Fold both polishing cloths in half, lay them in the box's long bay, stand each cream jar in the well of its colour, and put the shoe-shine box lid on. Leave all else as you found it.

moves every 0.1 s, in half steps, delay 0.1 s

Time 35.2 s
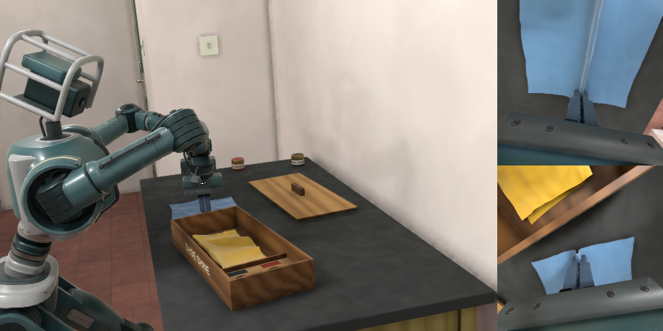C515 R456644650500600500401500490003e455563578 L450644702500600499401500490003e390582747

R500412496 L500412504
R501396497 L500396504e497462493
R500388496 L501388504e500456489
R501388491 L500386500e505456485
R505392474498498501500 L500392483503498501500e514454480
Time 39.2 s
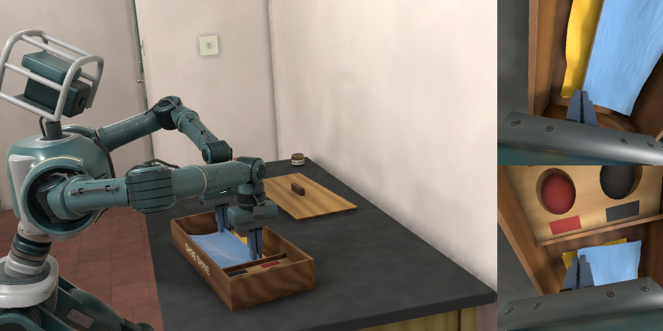C515 R491644575500600501408500461003e444578516 L471643622500600499408500461003e435571687

hold
L498500501500500500500
hold
R503500501 L503500501
R518500508 L518500508
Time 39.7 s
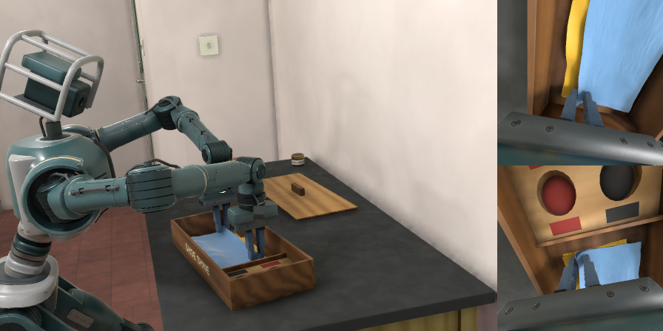C515 R491644575500600500408500461014e444578516 L470643623500600500408500461014e435571687

R531494514 L533494513
R529468514 L530468512e497490497
R518434508 L517438506e490470497
R506406504 L505410502e487460499
R500400506502498499504 L501402508501496497505e482454505
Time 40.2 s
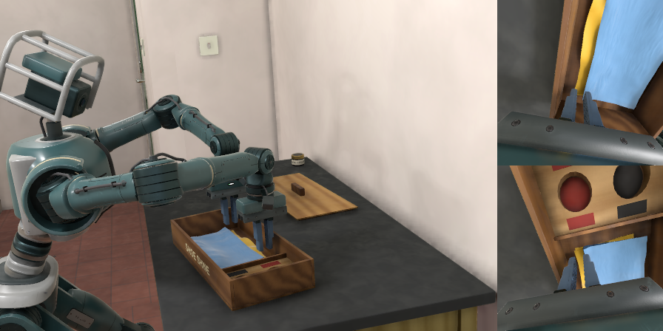C515 R496637577500600500408500461014e447576521 L476637625500600500408500461014e434569686

R500420528503486497500 L505418535502488495500e477456524
R502448551506474493505 L513442566501478491510e474464549
R506478566505468492500 L518474590501472487500e471476569
R508496570506466489504 L519494600501468485505e469484574
R508504572506464487500 L520504602501466485500e466490573
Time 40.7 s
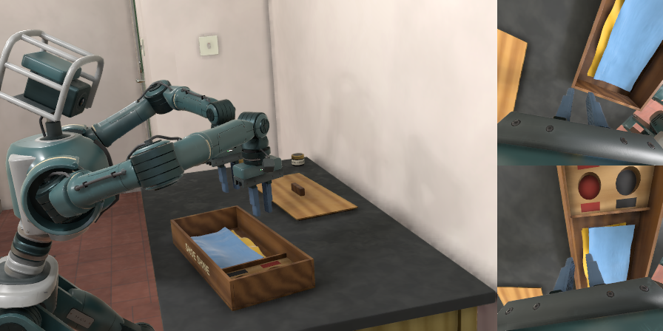C515 R497619586504600504416505447023e448569526 L478618638507600501415506448024e428559696

R508506570504464488504 L522502601501468485506e465494569
R508506572504466488500 L522502601498468484500e464498568
R508506572506466487504 L523504603498468484505e461500566
R508504572504466488500 L521504603498468484500e462504562
R508504570503466486505 L522502601495468482505e460508558
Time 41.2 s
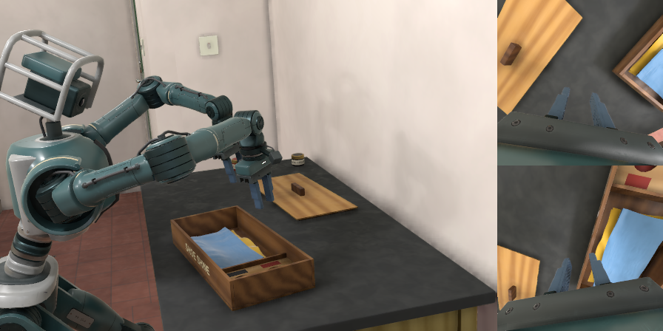C515 R499620606513599511439517423035e453569535 L484619665521598504436517425040e418557714

R506504571503466486500 L522502601495468482500e459510554
R508504570502466484504 L522502601494468483506e459512550
R508504572501466485500 L522502601494470483500e460514547
R508504572501466485504 L522502601493470481505e462518545
R506504571501466485500 L522502601491470482500e463520542
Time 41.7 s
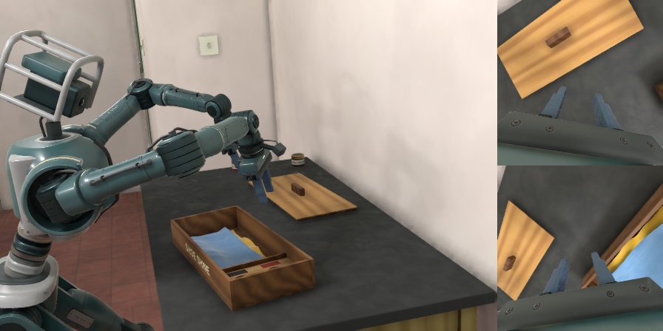C515 R501621625522596518469524408044e457570547 L490619693534594507464520409051e408560729

R506504571500466483504 L522502601491470482506e465522537
R508504572499468481500 L522502601489470483500e468524534
R508504572499468481504 L522502601488470481505e469524531
R508502570497468482500 L522500601488470481500e471522526
R508504570497468482505 L521500599488472481505e476522522
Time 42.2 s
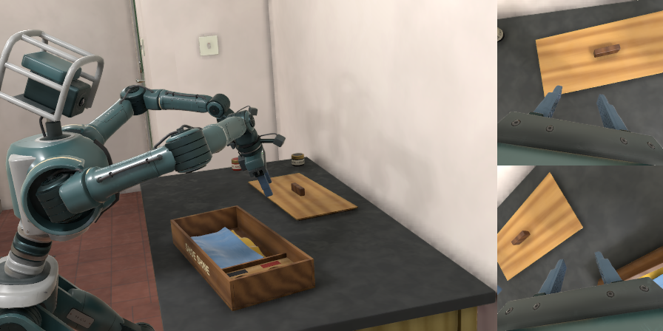C515 R503622644530592525502525403056e459571560 L496620720547588509494514401067e398566739

R508504570497468480500 L520502595486474482500
R506502571497470480504 L519502589487476484500
R506502571497470480500 L516500569491482487500
R508504570495470481504 L510500548494488490500
R508504570494470479500 L505500524496492495500
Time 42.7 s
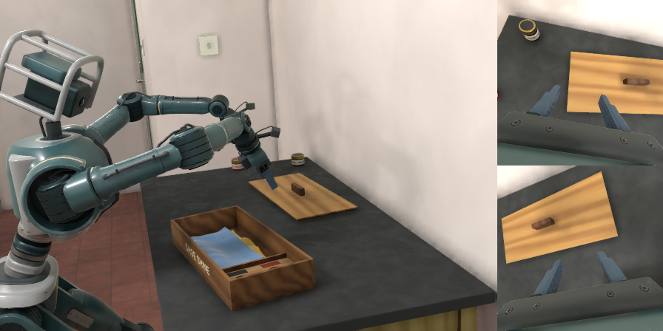C515 R505623665538587532537518409068e459574578 L501620746558580512518501402072e393573744

R508502570494470479504 L501500508499496498503
R506502566494472479500
R507502562495474481500
R504502550496480484500
R502502533498486488500
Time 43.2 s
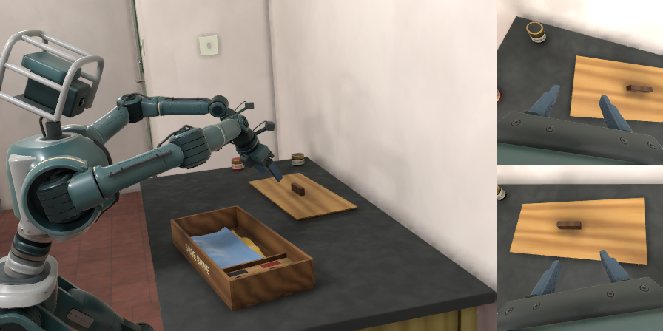C515 R507624683544581538561503421073e456578592 L501620748559580513521500402075e393574744

R502502516
hold
hold
hold
B500501500
B500503500
